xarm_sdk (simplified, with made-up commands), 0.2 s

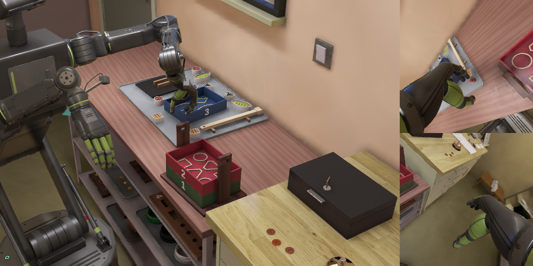R 559 -29 274, 0 0 -100, 100 0 0, 96, tips 15 -12 123, 21 106 124, 4 106 125, -13 107 122, -28 104 102. L 395 391 188, -23 -22 -95, -13 -96 25, 48, tips 15 -15 124, 23 -78 125, 6 -78 125, -10 -40 66, -21 -39 59. Base. Camera 1657 -608 1108, -64 55 -54, 65 76 0
right.set_servo_cartesian([559.4, -28.6, 273.8, -179.9, 0.1, 90.0])
right.set_gripper_position(850)
right.move_thumb(14.9, -12.0, 123.1)
right.move_index(21.1, 105.7, 124.2)
right.move_middle(4.0, 106.3, 125.3)
right.move_ring(-12.5, 106.7, 121.6)
right.move_little(-28.2, 104.4, 102.2)
left.set_servo_cartesian([395.4, 391.3, 187.6, 164.9, 11.3, -10.6])
left.set_gripper_position(422)
left.move_thumb(14.8, -15.5, 124.2)
left.move_index(23.3, -78.3, 125.3)
left.move_middle(6.4, -77.9, 124.9)
left.move_ring(-9.7, -40.3, 66.1)
left.move_little(-21.4, -39.3, 59.1)
base.move(0.0, 0.0, 0.0)

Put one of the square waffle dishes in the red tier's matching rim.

right.set_servo_cartesian([559.4, -28.7, 273.9, -179.8, 0.1, 90.0])
left.set_servo_cartesian([350.0, 398.1, 166.3, 166.1, 14.0, -11.3])
left.move_thumb(14.9, -15.5, 124.2)
left.move_index(23.3, -78.4, 125.3)
left.move_ring(-9.7, -40.3, 66.3)
left.move_little(-21.4, -39.4, 58.6)
base.move(0.1, 0.0, 0.0)
